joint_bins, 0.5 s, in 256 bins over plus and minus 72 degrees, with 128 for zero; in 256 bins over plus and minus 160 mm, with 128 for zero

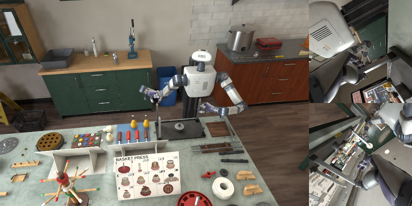R joints -30 19 85 122 133 -92 -141, 249 -461 201, 100 2 0, -2 100 -2, 36, tips 15 21 124, 24 72 125, 6 72 125, -10 40 66, -21 39 59. L joints 48 26 -53 107 127 -75 -145, 359 -74 143, -3 -97 -25, 100 -4 1, 10, tips 16 -33 124, 24 -59 125, 7 -58 126, -10 -43 56, -21 -39 53. Torso joints 618. Base. Camera 1623 -580 1274, -78 6 -62, 10 99 -3

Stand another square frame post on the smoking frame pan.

128 128 128 128 128 128 128 95 128 128 128 128 128 128 128 128 128 128 128 128 128 128 128 128 129 126 127 128 129 125 0 128 137 132 129 124 129 129 123 130 128 128 128 128 128 128 128 128 128 128
